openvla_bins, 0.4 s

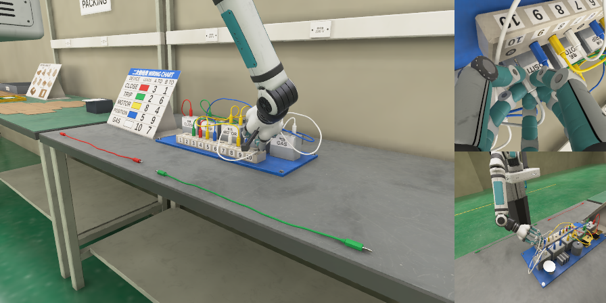R 92 -53 901, -9 29 95, -2 -96 29, 13, tips 0 -22 145, 12 -5 147, 8 9 145, -7 7 146, -9 -4 146. Camera 302, 2 -96 -29

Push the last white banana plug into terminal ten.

127 131 129 129 128 124 23 128 128 128 128 128 128 128 128 128 128 128 128 128 128 128
